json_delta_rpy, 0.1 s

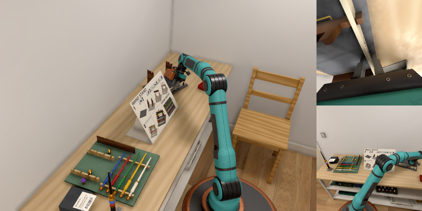R 662 -585 801, 15 43 -89, -94 34 0, 22. Camera -17 1121 2004, 34 -72 -60, -90 -44 2

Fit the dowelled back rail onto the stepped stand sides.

{"arm": {"position": {"x": -5.6, "y": -0.5, "z": 13.9}, "rotation": {"roll": -0.3, "pitch": 0.0, "yaw": -0.5}}}
